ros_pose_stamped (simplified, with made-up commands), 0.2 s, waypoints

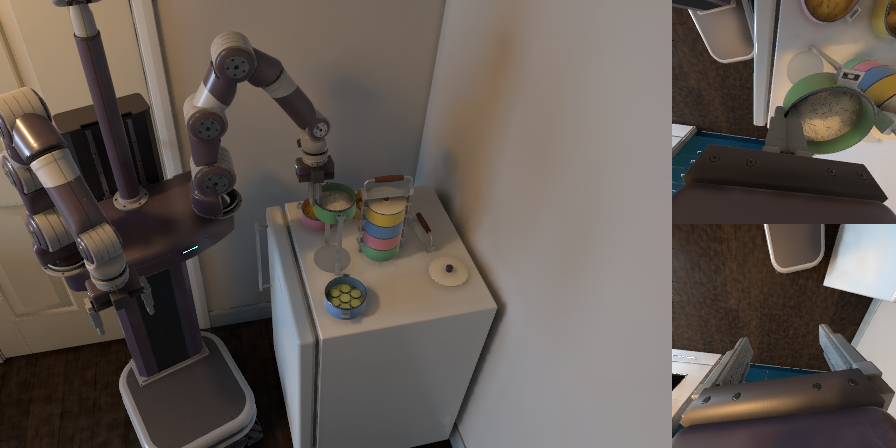R 321 -137 283, 0 0 -100, 0 100 0, 94. L 170 425 247, 14 -6 -99, 34 94 -1, 4. Base. Camera 1173 -200 1303, -59 41 -70, 54 84 4
right_pose: {position: {x: 0.3212, y: -0.1366, z: 0.2831}, orientation: {x: 0.000, y: -1.000, z: 0.001, w: 0.001}}
right_gripper: {position: 0.0940}
left_pose: {position: {x: 0.1700, y: 0.4248, z: 0.2466}, orientation: {x: 0.172, y: 0.982, z: -0.018, w: 0.074}}
left_gripper: {position: 0.0040}
base: {forward: 0.0000, left: 0.0000, turn_left: 0.000}

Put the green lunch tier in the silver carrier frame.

right_pose: {position: {x: 0.3210, y: -0.1370, z: 0.2831}, orientation: {x: 0.000, y: -1.000, z: 0.000, w: 0.000}}
left_pose: {position: {x: 0.1698, y: 0.4245, z: 0.2359}, orientation: {x: 0.172, y: 0.982, z: -0.015, w: 0.075}}
left_gripper: {position: 0.0004}
base: {forward: -0.0001, left: 0.0001, turn_left: 0.000}
